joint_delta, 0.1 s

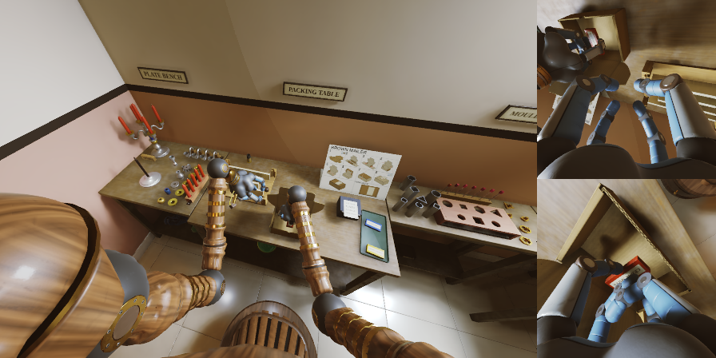R joints -40 15 16 91 -7 -99 -68, 615 13 854, 12 0 -99, 0 100 0, 34, tips 0 -22 175, -25 0 113, 1 31 180, 16 0 147. L joints -1 8 12 119 27 -108 -49, 630 212 1023, 34 -41 -85, -55 65 -53, 44, tips 0 32 179, 32 0 179, 0 -31 179, -32 0 179. Torso joints 513. Base. Camera 112 21 1755, 64 16 -75, 24 -97 0

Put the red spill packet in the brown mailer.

R499495495464501542511486t500502498i499500501m500497499r504500495 L500500500500500500500499t500500500i500500499m500500500r500500500 B500500500
